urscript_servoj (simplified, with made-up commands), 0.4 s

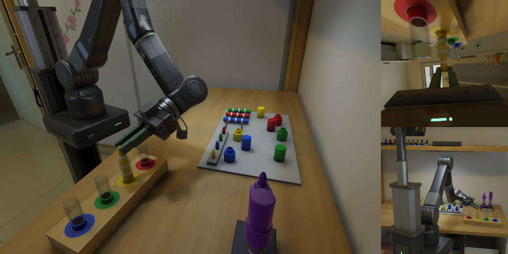R joints -5 57 88 -64 84 -33, 561 -181 132, -21 -91 -34, 97 -23 0, 16. Torso joints 404. Base. Camera 934 -409 370, -55 71 -44, 81 59 -5
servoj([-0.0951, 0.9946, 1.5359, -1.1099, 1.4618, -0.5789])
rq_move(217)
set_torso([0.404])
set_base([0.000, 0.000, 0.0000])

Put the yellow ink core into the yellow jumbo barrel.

servoj([-0.0943, 1.0293, 1.5336, -1.1134, 1.4443, -0.5496])
rq_move(231)
set_base([0.000, 0.000, 0.0001])
